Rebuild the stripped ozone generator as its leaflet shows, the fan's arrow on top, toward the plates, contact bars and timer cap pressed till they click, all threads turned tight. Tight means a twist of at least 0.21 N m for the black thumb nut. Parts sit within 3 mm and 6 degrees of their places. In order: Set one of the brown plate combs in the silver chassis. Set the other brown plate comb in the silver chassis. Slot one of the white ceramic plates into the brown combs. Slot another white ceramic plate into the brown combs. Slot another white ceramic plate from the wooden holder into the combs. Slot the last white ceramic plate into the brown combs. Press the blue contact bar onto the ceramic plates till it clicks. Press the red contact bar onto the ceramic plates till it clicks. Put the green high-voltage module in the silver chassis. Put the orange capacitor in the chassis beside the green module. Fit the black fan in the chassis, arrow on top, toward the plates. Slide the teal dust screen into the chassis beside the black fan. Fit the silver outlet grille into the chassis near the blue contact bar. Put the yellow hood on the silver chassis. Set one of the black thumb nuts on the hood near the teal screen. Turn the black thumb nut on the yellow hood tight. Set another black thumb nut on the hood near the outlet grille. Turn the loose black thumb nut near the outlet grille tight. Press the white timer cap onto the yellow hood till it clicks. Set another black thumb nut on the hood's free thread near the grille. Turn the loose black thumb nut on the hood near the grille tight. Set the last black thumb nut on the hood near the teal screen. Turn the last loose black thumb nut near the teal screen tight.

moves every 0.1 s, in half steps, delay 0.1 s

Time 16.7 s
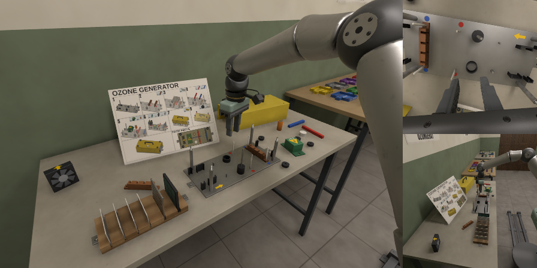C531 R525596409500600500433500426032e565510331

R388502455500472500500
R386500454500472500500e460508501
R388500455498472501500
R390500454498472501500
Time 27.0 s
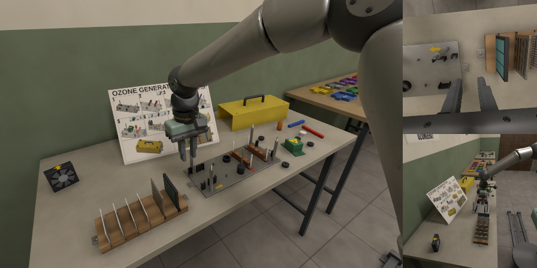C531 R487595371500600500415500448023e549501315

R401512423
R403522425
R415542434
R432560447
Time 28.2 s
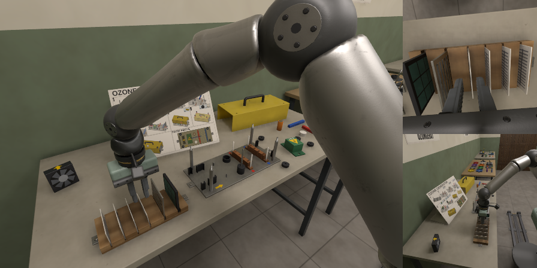C531 R457611348500600500415500448020e529508314

R499538503
R498538501
R500536500
R500530500
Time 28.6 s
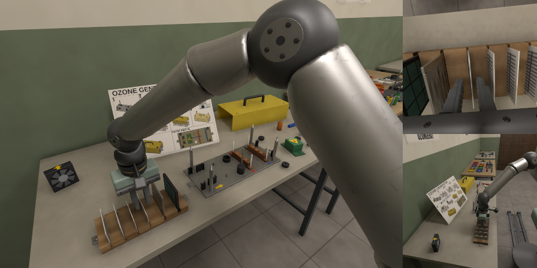C531 R457619349500600500415500448020e526511316

R500516500
hold
hold
R500500500498500501480
hold
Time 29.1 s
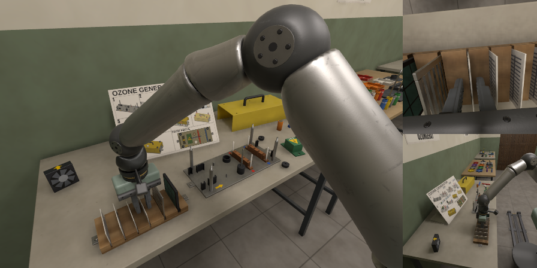C531 R457622349500600500415500448020e525513317

hold
hold
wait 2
R500482500
R500462500
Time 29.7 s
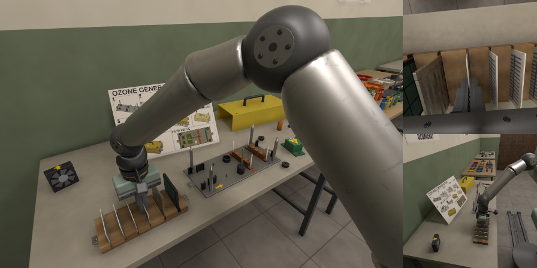C531 R457622349500600499415500448001e525513317

R502440499
R503422503
R513400513500506500500e536468482
R527392525500516500500
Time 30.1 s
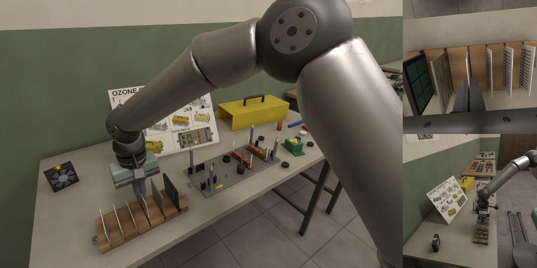C531 R458610349500600500415500447001e529508314

R553408546500528500500
R572436565500538500500
R587474577499546498500
R592502581499548498500
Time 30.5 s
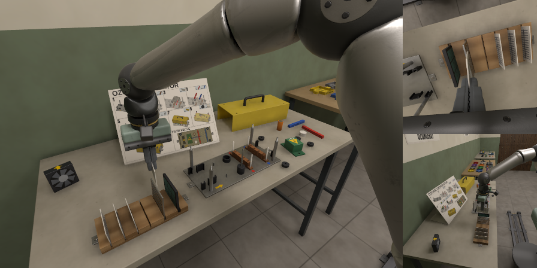C531 R468590359499600500406499466001e539501310

R592518581500548500500
R593524583500548500500
R592526581500550500500
R592528581500550500500
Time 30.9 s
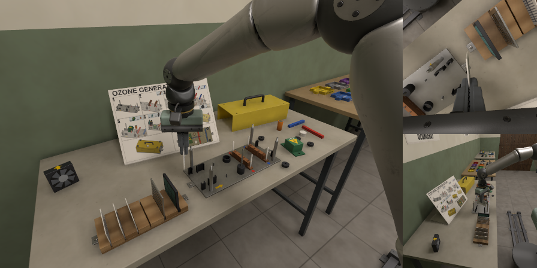C531 R489592377500600500400500503001e545501314

R592528581500548500500e523518539
R591528584502548499500e525522542
R590526582502548499500
R592526581500548500500
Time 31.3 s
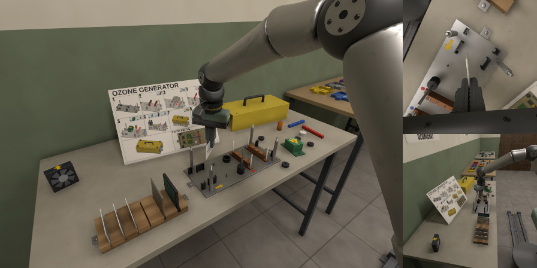C531 R510599395499600500408500540001e551505322

R592528581500548500500
R590532580499548498500
R584536575502546499500
R578538569502540499500
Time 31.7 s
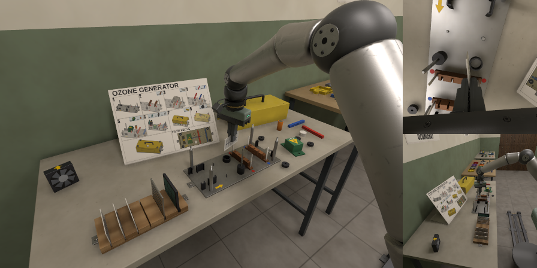C531 R530605413500600499429500571001e555513333

R556534547500528500500
R528530527500516500500
R509516509
hold
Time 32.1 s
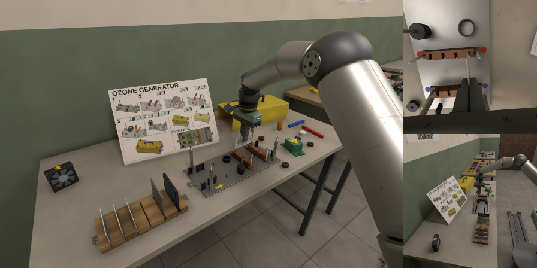C531 R542613424500600499447500585001e558521341

hold
hold
hold
R500500500
R500504500
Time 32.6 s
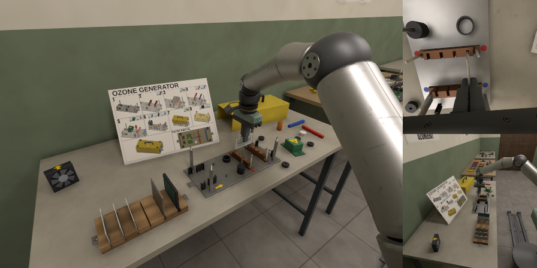C531 R543613424500600500447500585001e558522341

R500508500
R500512500
R500512500
R500510500
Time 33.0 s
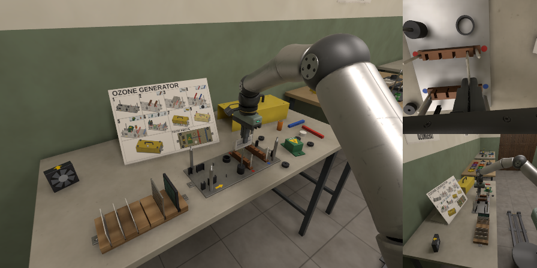C531 R543615424500600500447500585001e557522341

R500510500
R500514500
R500520500
R500520500
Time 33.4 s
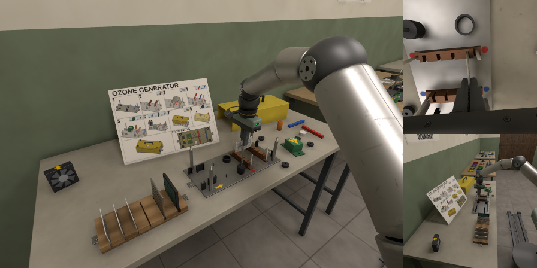C531 R543618424500600500447500585001e557523342

R500514500
R500508500
hold
hold
R500502500500500500512
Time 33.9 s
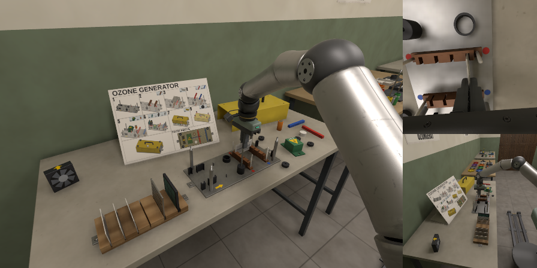C531 R543621424500600500447500585001e557524343

hold
hold
hold
hold
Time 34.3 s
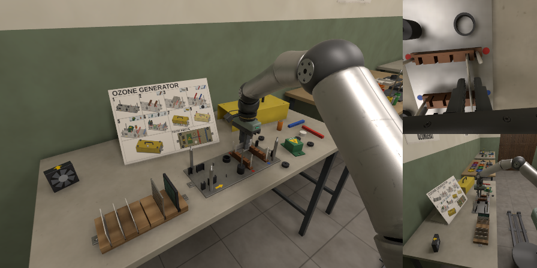C531 R543621424500600500447500585013e557524343

hold
R500484500
R500464500
R495442497500498500500
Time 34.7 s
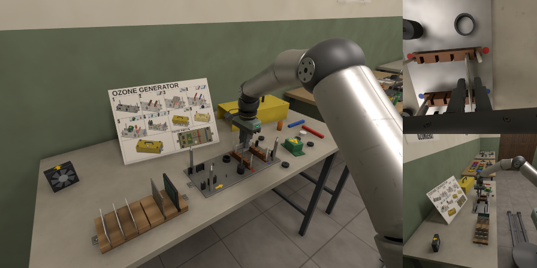C531 R543619424500600500447500585013e557524342

R485430488500494500500
R458432463500480500500
R432444441500466500500
R414464425500458500500e484454451
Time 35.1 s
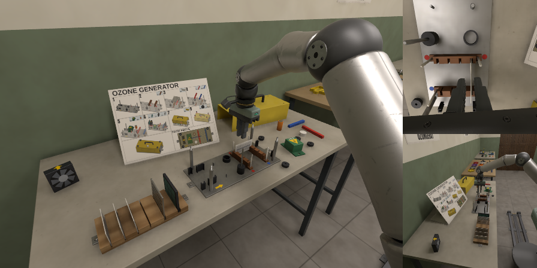C531 R536604418500600500438500579013e556517336

R408482421500456500503e483462455
R406492420500456500500e480468458
R406498420499454498500
R408500419500454500500
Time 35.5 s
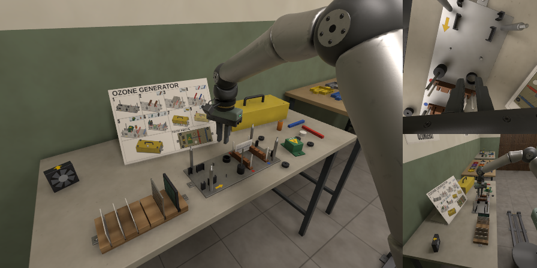C531 R516600401500600501415500553016e552508326

R408500419498456501500
R408500419498456501500
R406502420500454500500
R406500420500454500500
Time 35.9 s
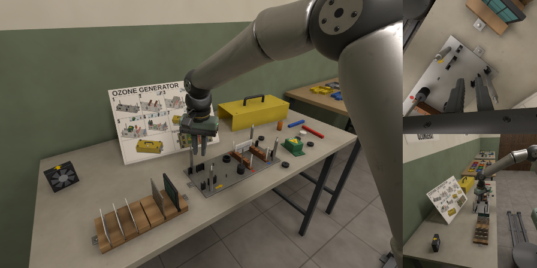C531 R495601383500600500402500521016e546504319

R406500420500454500503
R406500422500454500500
R406500420498456501500
R408506419498456501500e465512495
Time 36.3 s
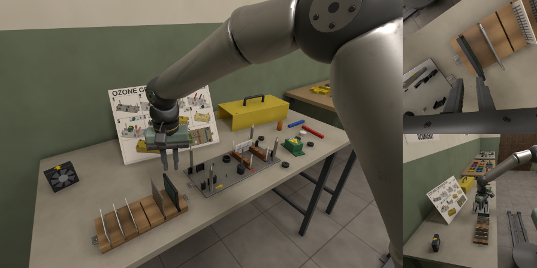C531 R474600365500600501401500485019e539503314

R408512421500456500500e461516498
R415524427500458500500
R426536436500464500500
R453540461501478502500
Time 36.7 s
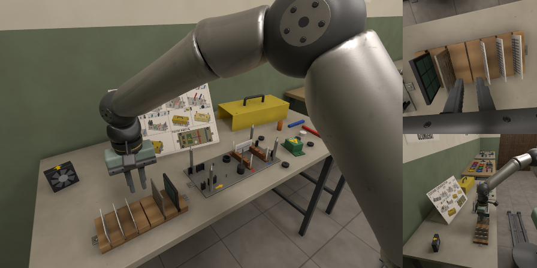C531 R455605348500600500411500454019e530507313

R479534482501490502500
R494520496
hold
R500500500498500501500
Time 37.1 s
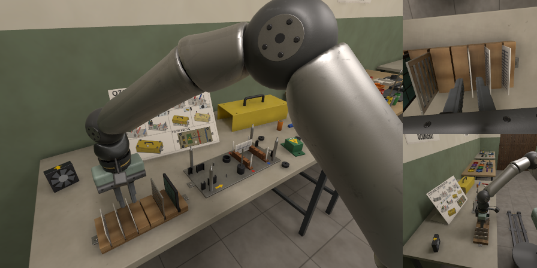C531 R450611344500600501415500447019e525511313

hold
R500500500500500500500
R500502500
R500514500
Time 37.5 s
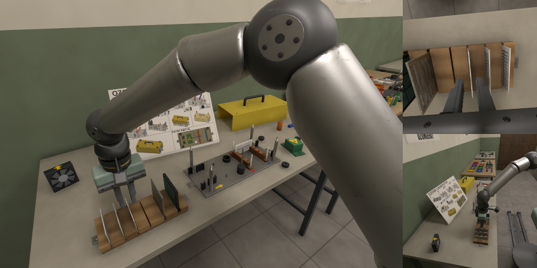C531 R450611344500600500415500447019e525511314

R500528500
R500536500
R501538502
R501536502
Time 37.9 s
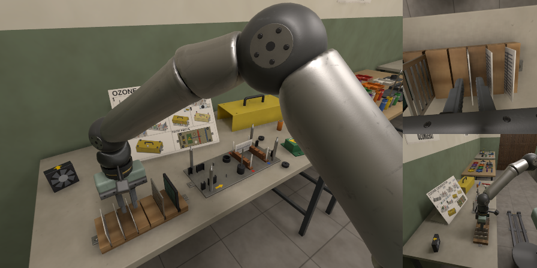C531 R450617344500600500415500447019e523513315

R500530500
R500516500
R500506500
hold
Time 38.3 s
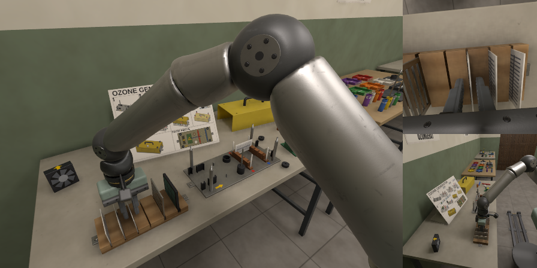C531 R450622344500600500415500447019e521515316

R500500500500500500481
hold
hold
hold
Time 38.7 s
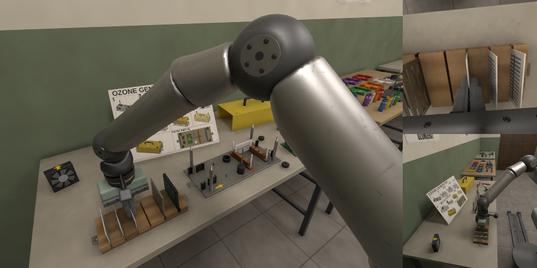C531 R450622344500600500415500447001e521515316

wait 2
R500482500
R500464500
R503440501500502500500
R511422507500504500500
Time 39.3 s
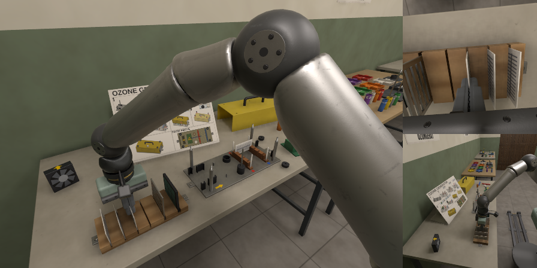C531 R450618344500600500415500447001e522513315

R530410522500514500500
R551410540500524500500
R573434560499534498500
R589464572499542498500
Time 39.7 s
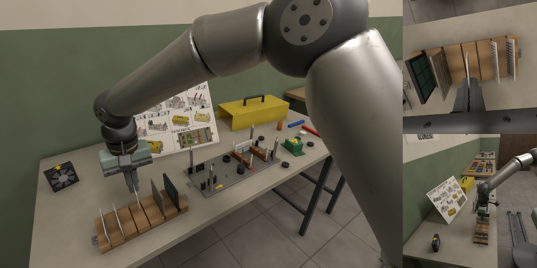C531 R456600349500600500410500457001e531505311

R597492575500546500500e549484509
R599508575500546500500
R600516578500546500500
R597518577500546500500
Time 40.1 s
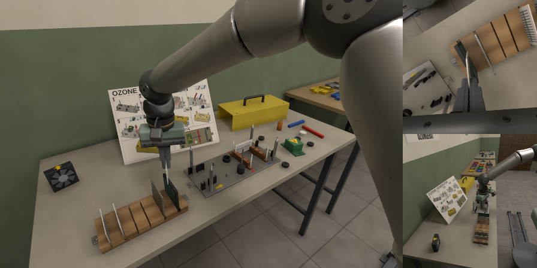C531 R477596365500600500401500489001e541501312

R599518577500546500500
R599520577499546498500
R597520577501546497500
R597518577502546499500
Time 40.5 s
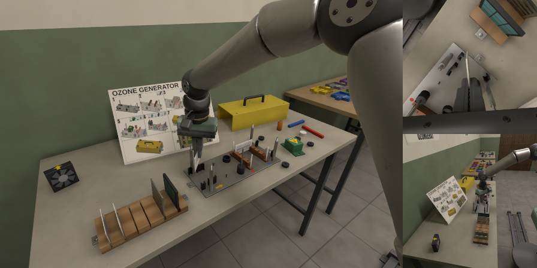C531 R499600382500600500403500525001e547502317

R599516577500546500500
R599518577500546500500
R597520577502546499500e529528543
R595522576500546500500
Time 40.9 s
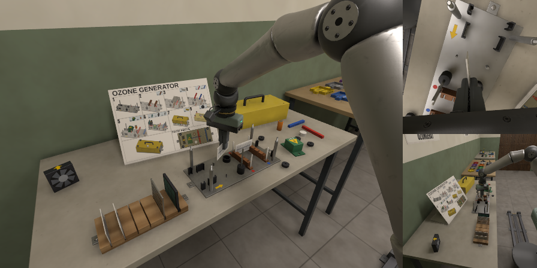C531 R521604399500600500418500557001e552506324

R594526572500544500500
R583530565502540499500
R557530544502528499500
R532528525500514500500
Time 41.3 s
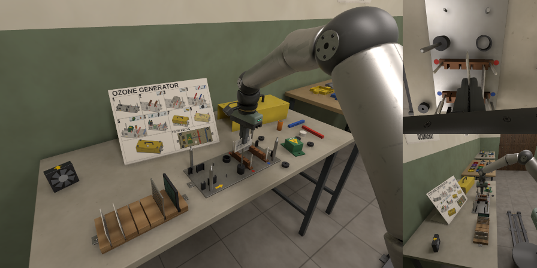C531 R542610415500600500442500581001e558514334

R511516509
R503504503502502499500
hold
hold
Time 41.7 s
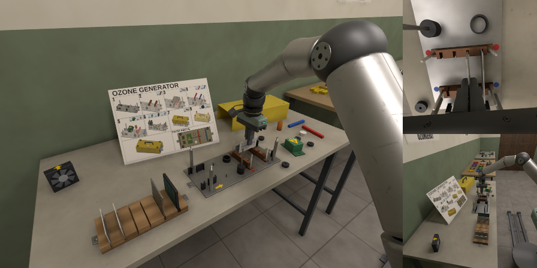C531 R546614419500600500448500585001e559517337

R500504500
R500508500
R500510500
R502510499
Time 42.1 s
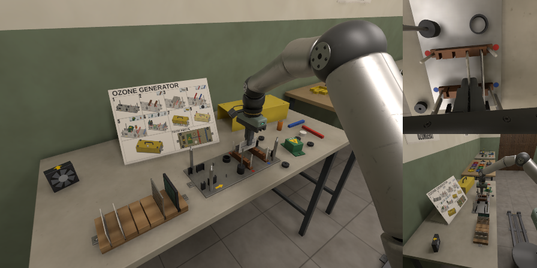C531 R546614419500600500448500585001e559517338

R500510500
R500512500498500501500
R500516500
R500520500
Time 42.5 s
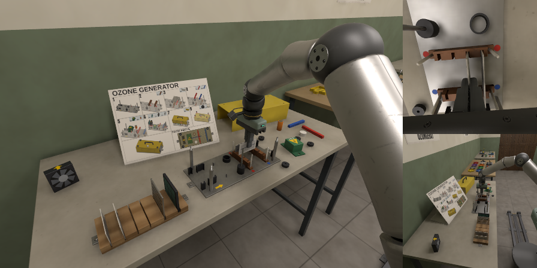C531 R546617419500600500448500585001e559519338

R500518500
R500514500
hold
hold
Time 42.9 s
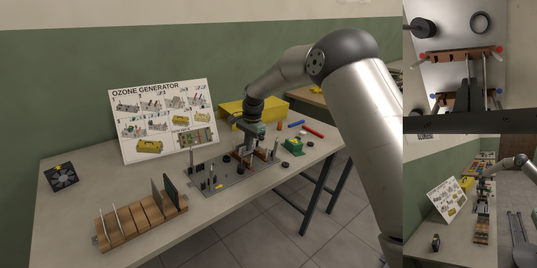C531 R546621419500600499448500585001e559520340

hold
hold
R500502500500500500512
hold
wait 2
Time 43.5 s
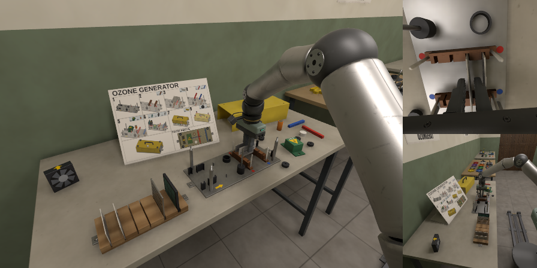C531 R546621419500600500448501585013e559520340

hold
hold
R500484500
R499466498
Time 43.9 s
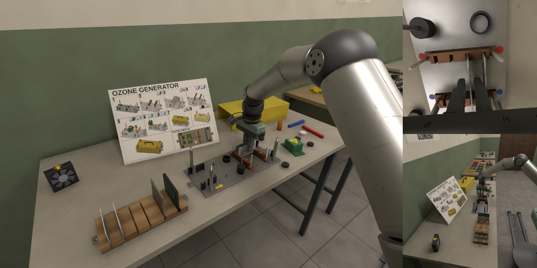C531 R546621419500600500448500585013e559520340

R497446497500498500500
R489434493500494500500
R463434470500484500500
R432442449500472500500
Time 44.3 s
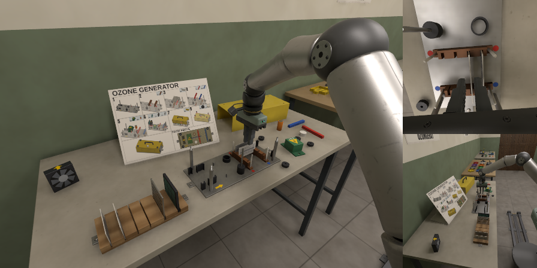C531 R545610418500600500446500584013e559516336

R415462435500464500500
R410482431500460500503
R406494428500458500500
R406500426498458501500e482480470
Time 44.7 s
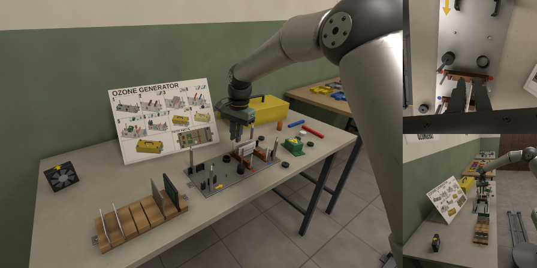C531 R528601405500600500426500568013e554507326

R406502428498460501500e481486475
R407502430500460500500e477488476
R406502428500458500500
R408502427500458500500
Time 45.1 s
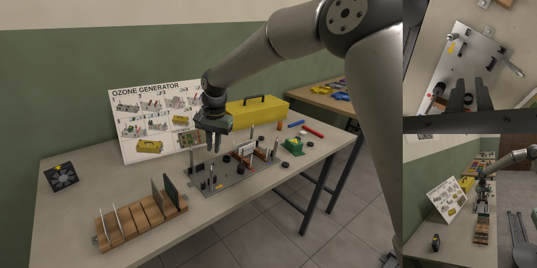C531 R507601389500600500409500541016e549503319

R406502428500460500500
R406502428500460500500
R406504428498460501500
R406502428498460501503
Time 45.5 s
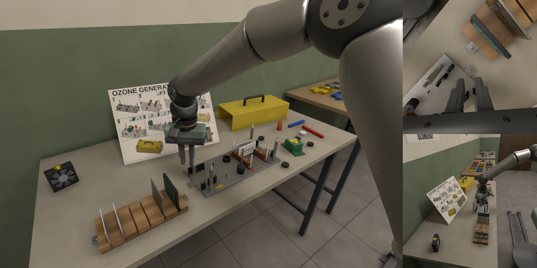C531 R486602372500600500401500510016e542502315

R406502428500458500500
R406504428500458500500
R407506430500460500500
R409510429500460500500
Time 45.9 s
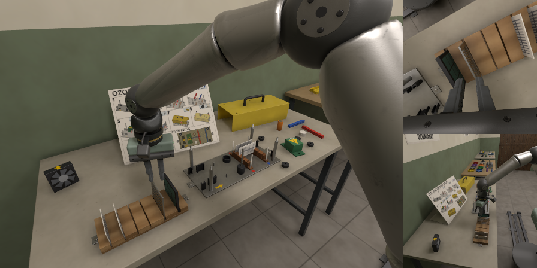C531 R465603356501600500402501478019e533505312

R413520434501462502500
R424528443499468503500e455532504
R452530463498478501500e469528508
R477528482500490500500e481518506
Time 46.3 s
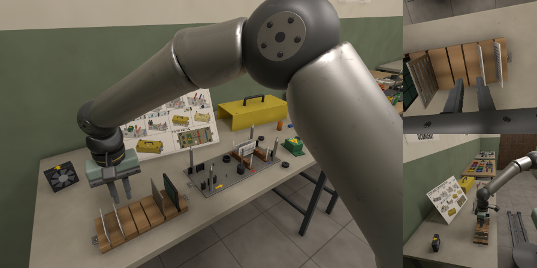C531 R446607342500600500413500452019e523511312

R492516494
R497506497
hold
hold
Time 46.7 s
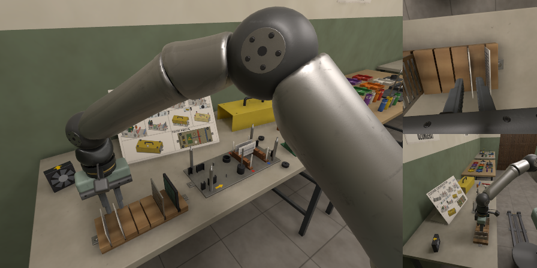C531 R443611340500600500415500448019e520513312

R501514502
R500528500500498500500
R500538500
R500538500
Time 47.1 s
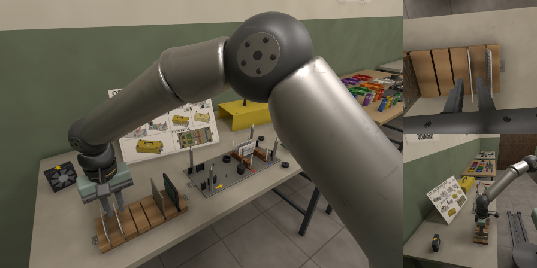C531 R443615340500600500415500447019e519514313

R501536502
R500530500
R502516499
hold
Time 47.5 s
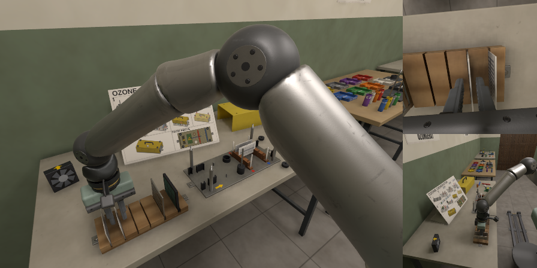C531 R443622339500600500415500447019e517517314

R500500500
R500500500500500500481
hold
hold
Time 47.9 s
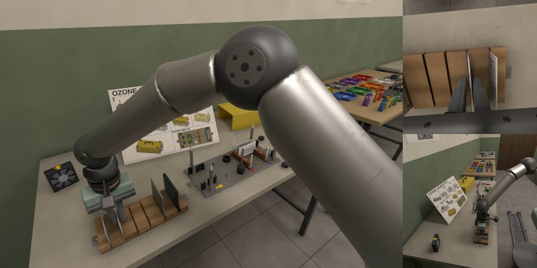C531 R443622340500600500415500447001e517518314

hold
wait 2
R500486500
R500466500
R501444502500502500500
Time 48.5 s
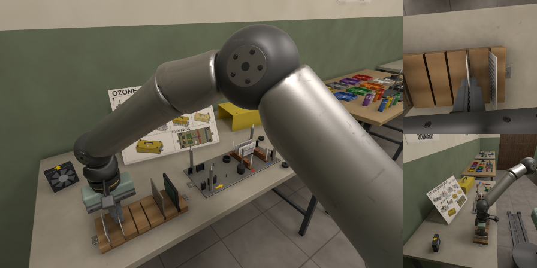C531 R443621340500600500415500447001e517517314

R506428506500504500500
R522412516500510500500
R541404528500516500500
R563418544500526500500
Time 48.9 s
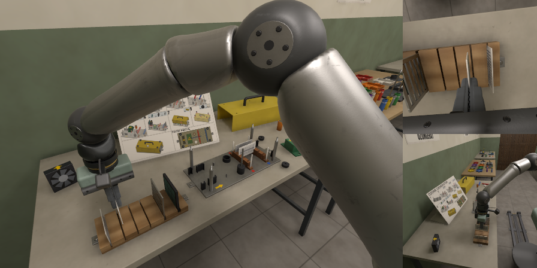C531 R445605341500600500413500450001e522511311

R582440557500534500500
R591464565500540500500
R596482567500542500500
R599496568500542500500e549484507
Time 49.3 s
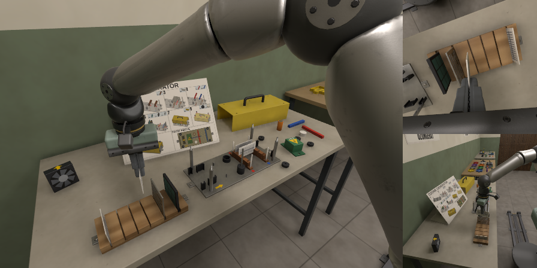C531 R462591353500600500404500473001e535502308

R599500568500542500500
R599500568499542498500
R597500569499542498500
R599500570500542500500
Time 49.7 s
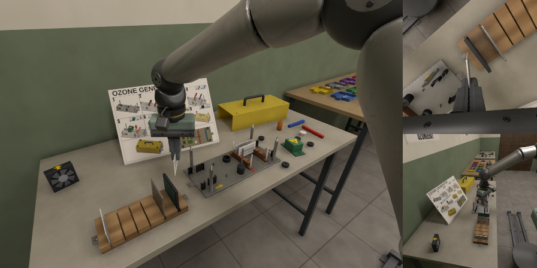C531 R484591368500600500400500506001e545499310

R599500570500540500500
R599500568500542500500
R597500569500542500500
R599500568500542500500
